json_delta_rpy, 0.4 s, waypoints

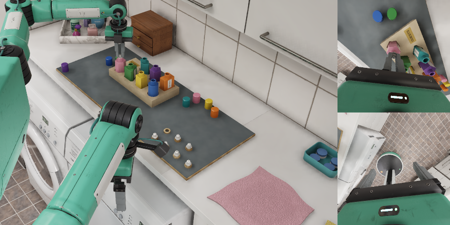R 470 -172 306, 0 0 -100, 0 -100 0, 110. L 351 716 127, 1 0 -100, 100 -2 1, 11. Base. Camera 572 -866 1101, 0 78 -63, 100 3 3

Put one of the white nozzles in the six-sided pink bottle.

{"right": {"position": {"x": 0.6, "y": 0.6, "z": -0.2}, "rotation": {"roll": 0.0, "pitch": 0.1, "yaw": 0.0}}, "left": {"position": {"x": 0.4, "y": -0.1, "z": -1.4}, "rotation": {"roll": -0.1, "pitch": 0.0, "yaw": 0.0}, "grip": 0.27}, "base": {"forward": 0.1, "left": 0.0, "turn_left": 0.0}}
